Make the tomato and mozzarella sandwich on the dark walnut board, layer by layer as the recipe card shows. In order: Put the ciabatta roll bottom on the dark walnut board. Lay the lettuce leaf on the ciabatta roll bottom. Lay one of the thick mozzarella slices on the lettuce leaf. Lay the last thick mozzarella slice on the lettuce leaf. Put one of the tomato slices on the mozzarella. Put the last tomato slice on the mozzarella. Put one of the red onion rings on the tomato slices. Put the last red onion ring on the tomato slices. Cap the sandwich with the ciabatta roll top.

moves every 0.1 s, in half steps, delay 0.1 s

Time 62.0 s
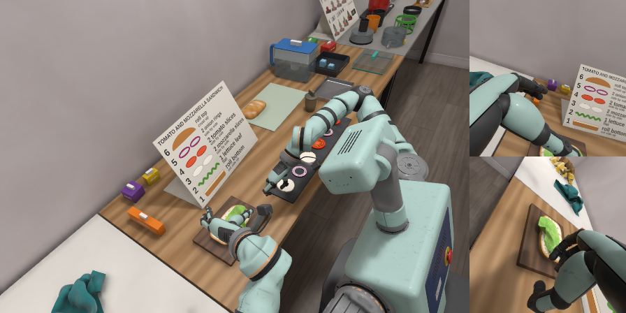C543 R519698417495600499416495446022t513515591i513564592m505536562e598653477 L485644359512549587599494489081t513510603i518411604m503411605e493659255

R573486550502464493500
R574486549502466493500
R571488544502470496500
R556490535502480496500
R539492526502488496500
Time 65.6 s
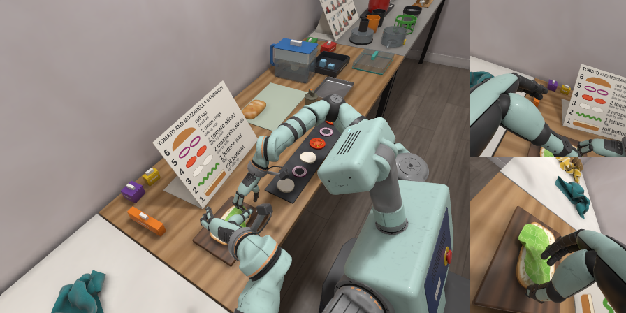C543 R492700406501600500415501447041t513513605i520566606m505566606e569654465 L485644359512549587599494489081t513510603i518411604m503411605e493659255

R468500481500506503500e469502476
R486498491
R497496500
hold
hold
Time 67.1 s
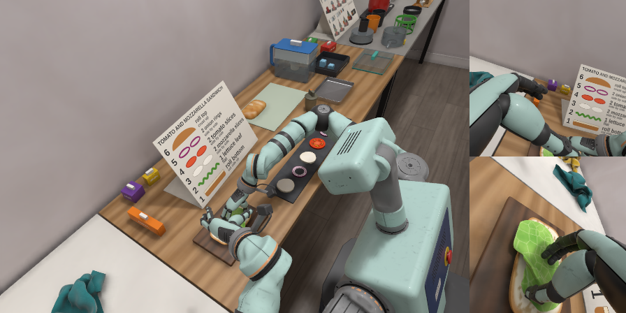C543 R484711401500600500413500451044t513511605i520568606m505568605e561658460 L485644359512549587599494489081t513510603i518411604m503411605e493659255

Rt500496499i500504499m500504499
Rt500495499m500504500
Ri500503500
Rt500495499i500504500m500504500
Rt500496500i500504500m500504500
Ri500505500m500505500
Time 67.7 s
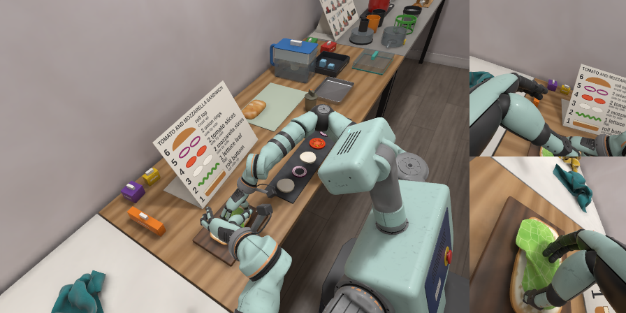C543 R484711402500600500413500451055t513505604i520573605m505573605e561659460 L485644359512549587599494489081t513510603i518411604m503411605e493659255

Ri500505500m500505500
Ri500505500m500506500
R500496500t500498500i500505500m500505500
Rm500504500
R502498499
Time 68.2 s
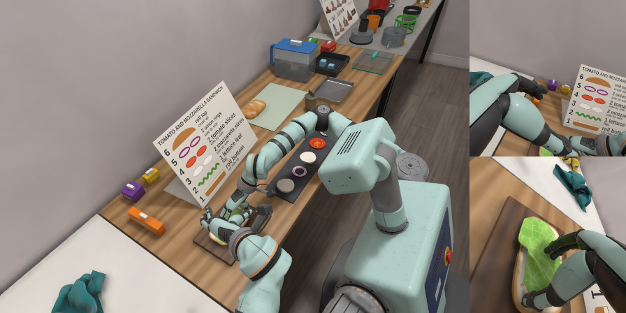C543 R484711402500600500413500451064t513502604i520580605m505579605e561659460 L485644359512549587599494489081t513510603i518411604m503411605e493659255

Rt500498500i501502500m500503500
hold
Rt500497500i501502499m500503500
Rt500497500i500502499m500503500
Ri500502500
Ri500500501
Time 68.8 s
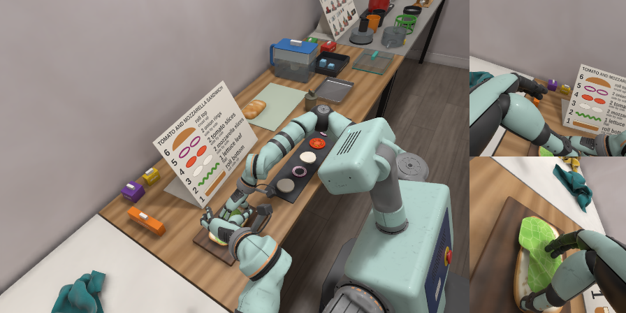C543 R484711401500600500413500451071t513499604i521582605m506582605e561659460 L485644359512549587599494489081t513510603i518411604m503411605e493659255

Ri500498501
hold
Ri499498500m500500501
Ri499498500
Rm500499500
R503496500t500499500i499500500
R503490500i500501500
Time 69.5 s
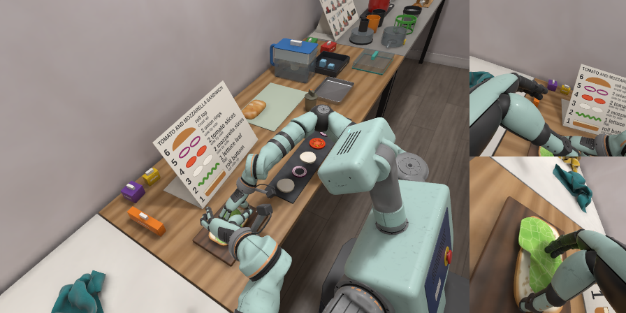C543 R484711401500600500413500451071t513498604i520581605m506583606e560659460 L485644359512549587599494489081t513510603i518411604m503411605e493659255

R503484500
R502482499498500501500
R502482499t500503500i501497500m500497500
R502486499t500507501i500497500m500498500
R502492496501498502500t500504500i500498500m500498500
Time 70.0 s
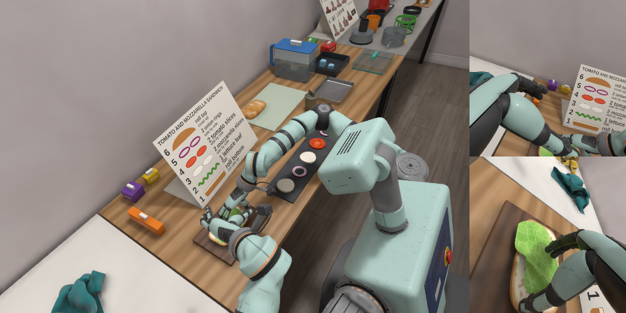C543 R484708401500600500413500451072t512497604i520581605m506582605e561657460 L485644359512549587599494489081t513510603i518411604m503411605e493659255

R502494496501496502500t500504500i500499500m500498500
R500496497500496500500t501512500i500494501m500494500
R500498497t500502500i500498500m500498500
R502498496500498500500t500503500i500496500m500495500
R501496494500496500500i500497500m500495500
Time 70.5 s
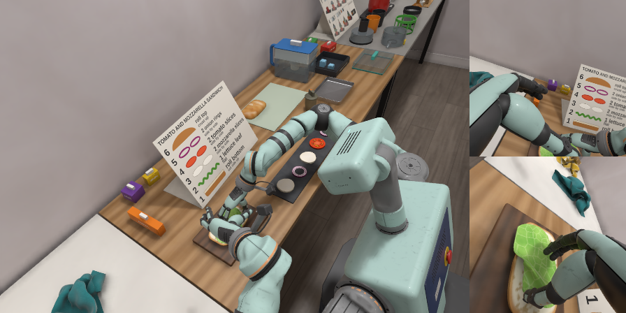C543 R483707400500600500414500449056t513508605i520576606m505576605e560657459 L485644359512549587599494489081t513510603i518411604m503411605e493659255

R501496494500496500500t500504500i500496500
R500498497500496500500i500496500m500495500
R500498497500494500500t500504500i500497500m500495500
R502496496500494500500t500504500i500496500m500495500
R502496496500494500500t500504500i500496500m500495500
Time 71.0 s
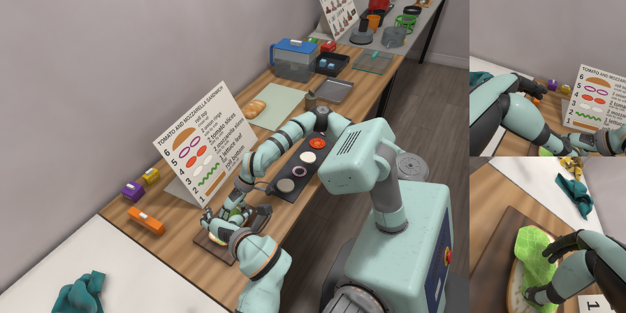C543 R483707399500600500416500445048t513510605i520571606m505570605e559658459 L485644359512549587599494489081t513510603i518411604m503411605e493659255

R500496497498494501500t500504500i500496500m500495500
R500498497498494501500t500504500i500495500m500496500
R503504498498496504500t500502500i500498500m500499500
R504508499498498507500t501511498i500494499m500495499
R503510500498500504500t500501500i500498500m500499500
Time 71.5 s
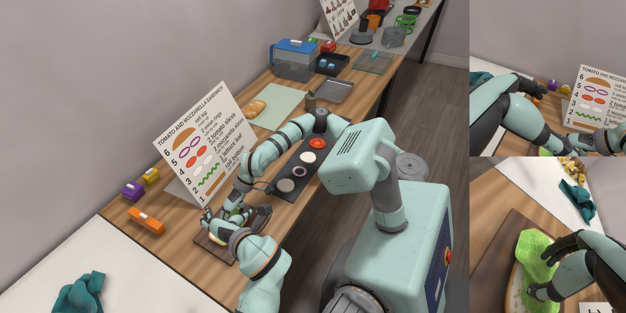C543 R482708398499600499419498441036t513515605i520565606m505563605e559660459 L485644359512549587599494489081t513510603i518411604m503411605e493659255

R503510500t500505499i500496499m500496499
R503510500t499496500i500501500m500502500
R503508500t500495500i500502500m500503500
R504502502t500494501m500504501
Rt500494501i500503501m500504501
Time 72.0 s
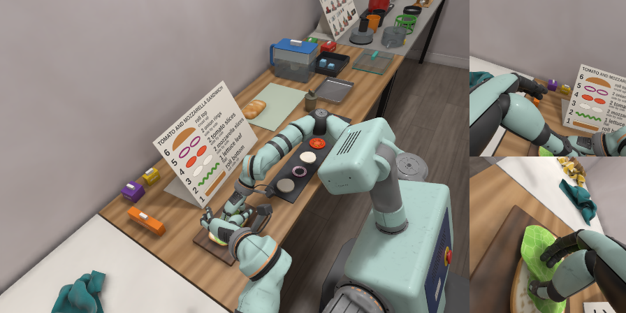C543 R482711398497600498419496441031t513518604i520562605m505562605e559662459 L485644359512549587599494489081t513510603i518411604m503411605e493659255

R505500504t500493501i500504501m500504501
R507500502t500494500i500504500m500504500
R507498502t499492500i500505499m500506500
Rm500504500
R507498502t500492500i500506500m500506500
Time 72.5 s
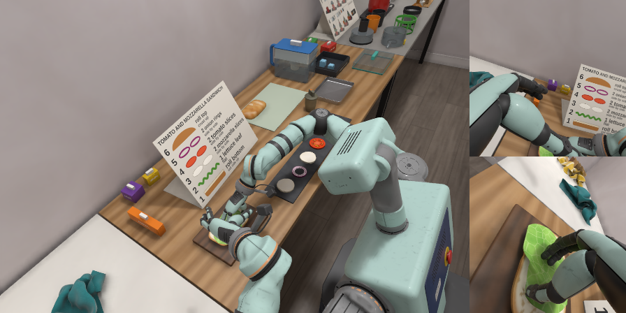C543 R483711399497600498419496441042t513512604i520567605m505567605e560662460 L485644359512549587599494489081t513510603i518411604m503411605e493659255

Rt500493500i500505500m500506500
R505498504t500494500i501505500m500506500
R505498504502500499500t500494500i501505500m500506500
R507498502
Rt500498499i500503500
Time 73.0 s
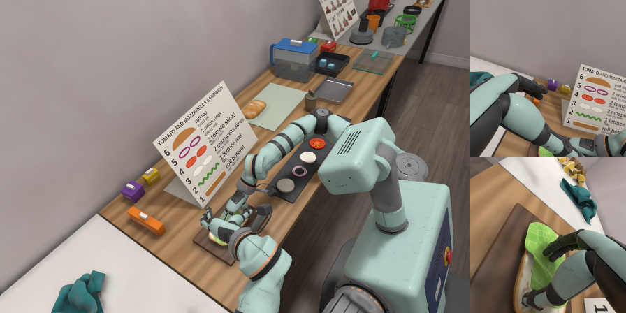C543 R484711400497600499419497441059t512503605i520574605m505575605e561662461 L485644359512549587599494489081t513510603i518411604m503411605e493659255

Rt500500499
Rt500502500i500501500m500499501
Rt500503500i500499500
Rt500504500m500498500
R503494500t500503500i500498500m500498500
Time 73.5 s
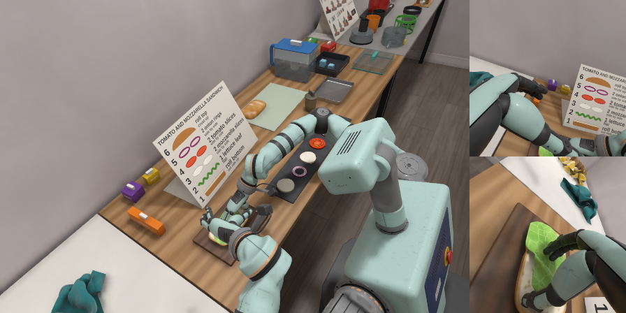C543 R484711400497600499419497441060t513503604i520576605m505576606e561662461 L485644359512549587599494489081t513510603i518411604m503411605e493659255

R503482500m500497500
R503466500i500498500
R507454502
R515450506t500498500i500502500m500502499
R533458518500496500500t500492500i500508500m500508499
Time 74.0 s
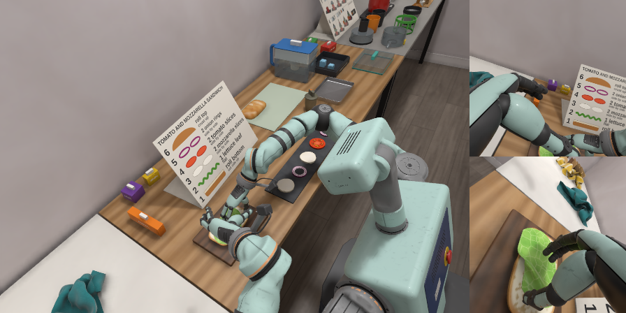C543 R485704400497600499419497441055t513505604i520573605m505573606e561659461 L485644359512549587599494489081t513510603i518411604m503411605e493659255

R554472529499494498500t500489500i500511500m500512500e546486531
R574482542499490498500m500509500e563492540
R588486547502486499500
R593488550502484499500
R594490552500484497500
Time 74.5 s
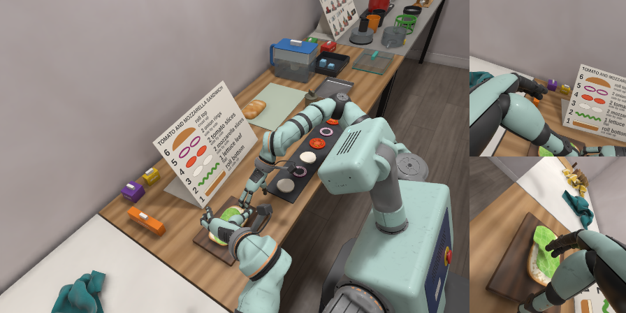C543 R503698410497600499425497434078t513494604i520585605m505584605e576655470 L485644359512549587599494489081t513510603i518411604m503411605e493659255

R594490552499482496500
R593488550502482496500
R593488550502484496500
R593490550500484497500
R588490547500486497500
